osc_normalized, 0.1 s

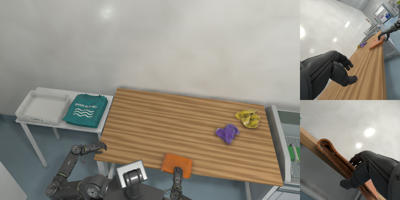R 509 -157 1, 77 14 -62, 61 11 79, 50, tips 13 9 105, 17 73 105, 3 70 105, -11 70 102, -24 67 92. L 436 366 125, 39 -42 -82, -56 60 -58, 24, tips 12 -21 104, 18 -58 105, 3 -58 105, -11 -58 102, -23 -60 92. Base. Camera -393 -199 1651, 67 19 -72, 31 -95 3

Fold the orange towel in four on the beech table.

[0.005, 0.001, 0.010, 0.000, 0.000, 0.000, -0.07, 0.000, 0.009, 0.000, 0.000, 0.000, 0.000, 0.000, -0.008, 0.001, 0.000, -0.008, 0.000, 0.000, -0.009, 0.000, 0.000, 0.000, 0.000, 0.000, 0.000, 0.000, 0.40, 0.000, 0.000, 0.000, 0.000, 0.000, 0.000, 0.000, 0.000, 0.000, 0.000, 0.000, 0.000, 0.000, 0.000, 0.000, 0.000, 0.000, 0.000]
